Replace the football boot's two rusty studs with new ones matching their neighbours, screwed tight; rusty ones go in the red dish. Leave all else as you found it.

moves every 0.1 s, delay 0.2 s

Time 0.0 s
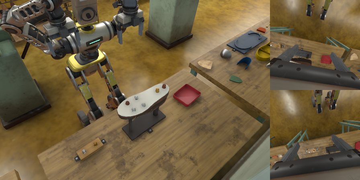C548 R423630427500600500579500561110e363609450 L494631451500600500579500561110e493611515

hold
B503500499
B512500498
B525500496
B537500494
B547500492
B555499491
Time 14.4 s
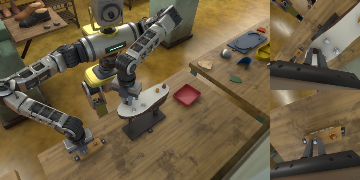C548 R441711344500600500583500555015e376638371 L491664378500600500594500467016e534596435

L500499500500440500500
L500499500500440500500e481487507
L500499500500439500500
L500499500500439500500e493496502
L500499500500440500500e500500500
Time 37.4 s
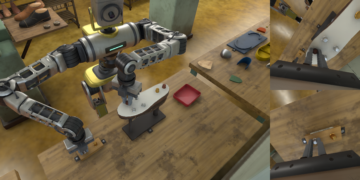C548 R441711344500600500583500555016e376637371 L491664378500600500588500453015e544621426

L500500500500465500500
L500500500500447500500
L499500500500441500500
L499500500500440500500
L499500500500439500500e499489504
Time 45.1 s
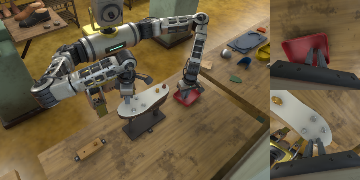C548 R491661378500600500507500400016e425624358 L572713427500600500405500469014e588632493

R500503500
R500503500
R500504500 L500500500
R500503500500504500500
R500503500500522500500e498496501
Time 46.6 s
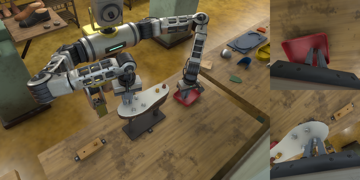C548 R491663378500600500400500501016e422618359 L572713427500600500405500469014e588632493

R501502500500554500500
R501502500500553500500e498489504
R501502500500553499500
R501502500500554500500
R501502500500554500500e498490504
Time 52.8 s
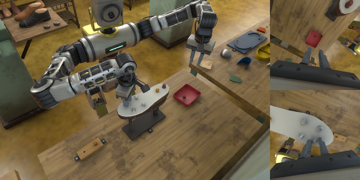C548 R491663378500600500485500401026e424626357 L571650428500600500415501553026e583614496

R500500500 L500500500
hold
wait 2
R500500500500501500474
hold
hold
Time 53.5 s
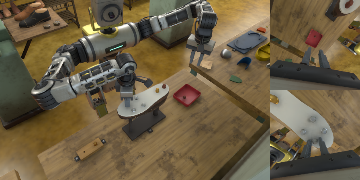C548 R491663378500600500499500400026e424625357 L572650428500600500415501553026e583614496

hold
R500500500500508500500
R500500500500530500500
R500500500500549499500
R500500500500557500500e496491502
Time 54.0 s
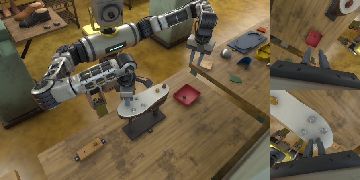C548 R491664378500600500489500401016e424625357 L572650428500600500415501553026e583614496

R500500501500558500500
R500500501500557500500
R500500501500557500500e498489503
R500500501500557500500
R500500501500558500500
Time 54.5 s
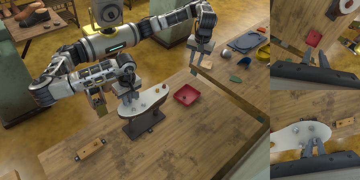C548 R491664378500600500408500460016e423620359 L572650427500600500415500553026e583614496

R501500501500558500500e498490503
R501500501500557500500
R501500501500557500500
R501500501500557500500e498490504
R501500501500558500500
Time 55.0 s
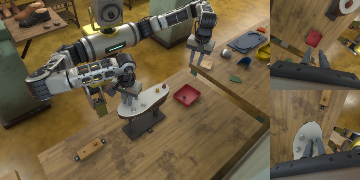C548 R491664378500600500421500561016e422615360 L571650428500600500415501553026e583614496

R501500501500558500500e498488505
R501500501500557499500
R501500500500557499500
R501500500500558500500e499488505
R501500500500558500500
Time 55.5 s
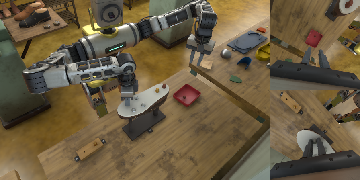C548 R491664378500600500526500597016e421610363 L571650428500600500415501553026e583614496

R501500500500557499500e499487507
R501500500500557499500
R501500500500558500500
R501500500500558500500e500486509
R501500500500557499500
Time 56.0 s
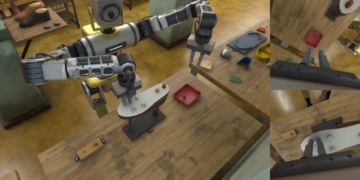C548 R491664378500600500594500534016e420603366 L572650428500600500415501553026e583614496

R501500500500557500500
R500500500500557500500e501485510
R500500500500558500500
R500500500500558500500e502484513
R500500500500549500500
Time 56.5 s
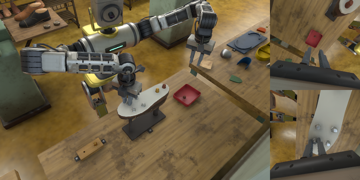C548 R491664378500600500568500426016e421595371 L572650428500600500415501553026e583614496

R500500500500526500500
R500500500500508500500
hold
hold
R500500500500500500510
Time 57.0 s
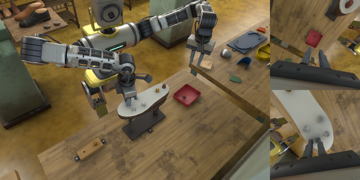C548 R491664378500600500528500404016e421592374 L572650428500600500415501553026e583614496

hold
hold
hold
R500500500500490500500
R500500500500468500500
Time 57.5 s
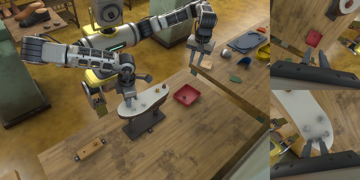C548 R491664378500600500528500404026e421592374 L572650428500600500415501553026e583614496

R500500500500450500500e498512490
R500501500500443500500
R500500500499441500500
R500500500500441500500e499514490
R500500500500441500500
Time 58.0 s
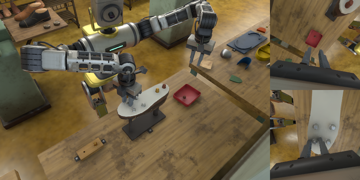C548 R491664378500600500595500468026e420599369 L572650428500600500415501553026e583614496

R500500500500441500500e500513492
R500500500500441500500
R500500500500441500500e501512493
R500500499500441500500
R500500500500441500500
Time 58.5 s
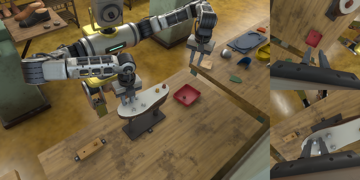C548 R491664378500600500571500570026e420606365 L572650428500600500415501553026e583614496

R500501500500442500500e501511495
R500501500499442500500
R500500500499441500500
R500500500500441500500e502509496
R500500500500441500500
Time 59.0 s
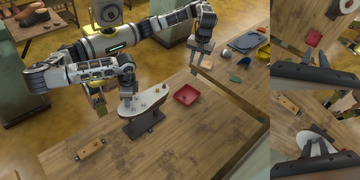C548 R491664378500600500471501596026e421613361 L572650428500600500415501553026e583614496

R500500500500441500500
R500500500500441500500e503509497
R500500500500441500500
R500500501499441500500
R500501500499441500500e503509497
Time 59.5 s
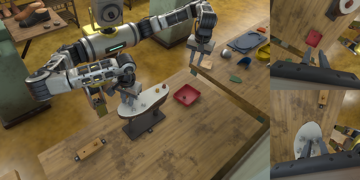C548 R491664378500600500404500529026e422618359 L572650428500600500415501553026e583614496

R500500500500441500500
R500500500500441500500
R500500500500441500500e503509498
R500500500500441500500
R500500500499442500500e502506499
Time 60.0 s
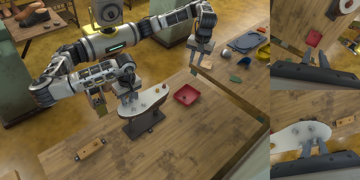C548 R491664378500600500439500421026e423623358 L572650428500600500415500553026e583614496

R500500500500442500500
R500500500500450500500
R500500500500472500500
hold
hold
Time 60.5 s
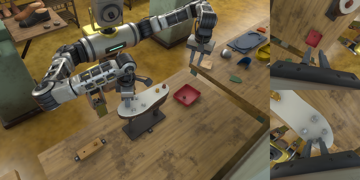C548 R491664378500600500513500401026e425627357 L572650428500600500415501553026e583614496

R500500500500500500474
hold
hold
hold
R500500500500502500500
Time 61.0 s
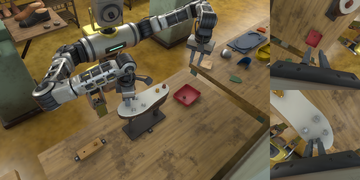C548 R491664378500600500514500401015e425627357 L572650428500600500415501553026e583614496

R500500500500520500500e498494501
R500501500500543500500
R500501500500555500500
R500502500500558500500e497491502
R500502500500559500500
R500503500500559500500
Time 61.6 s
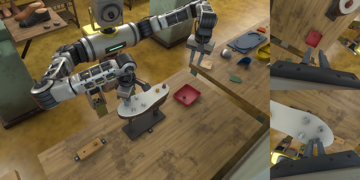C548 R491664378500600500443500418014e424623358 L572650428500600500415501553026e583614496

R500503500501559500500e497493502
R500503500500559500500
R500503500500558500500
R500503501500558499500e497491503
R500503501500559500500
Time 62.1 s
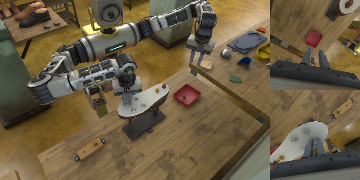C548 R491664378500600500400500502014e422619359 L571650428500600500415501553026e583614496

R501503501500559500500
R501503500500559499500e497491503
R501503500500558499500
R501503500500558499500e497489504
R501503500500559499500
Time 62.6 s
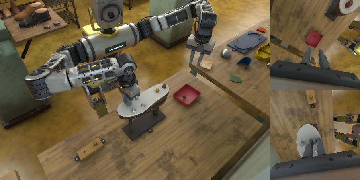C548 R491664378500600500465500594014e421614361 L571650428500600499415501553026e583614496

R501503500500559500500
R501503500500559500500e499489505
R501503500500559500500
R501503500500558500500e500487507
R501503500500558500500
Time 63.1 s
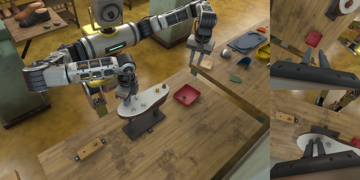C548 R491664378500600500559500581014e420608363 L571650428500600500415501553026e583614496

R501503500500559500500
R501503500500559500500e500487507
R501503500500559500500
R500503500500559500500e500486509
R500504500500558500500
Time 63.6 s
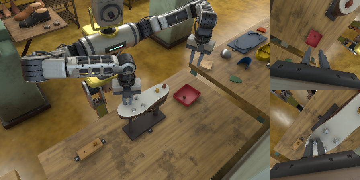C548 R491664378500600500599500485014e420601367 L571650428500600499415501553026e583613496

R500504500500558500500e502485511
R500504500500557500500e502485512
R500504500500539500500e502490508
R500503500500516500500
hold
